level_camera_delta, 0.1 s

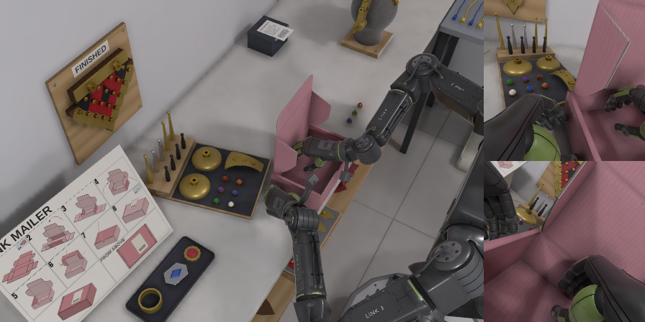R 178 1232 991, -36 92 17, -84 -40 37, 26, tips 15 27 125, 21 67 125, 4 68 125, -13 68 121, -27 70 109. L 133 1220 870, 37 71 59, 88 -6 -48, 51, tips 15 -14 125, 21 -80 125, 4 -80 126, -13 -80 122, -28 -82 109. Base. Camera 1262, 0 77 63, 100 0 0

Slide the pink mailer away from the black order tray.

R502500523500499501499i499499500m500500500l500500500 L503500523500499500499t500500500i500500500m500500500r500500500l500500500
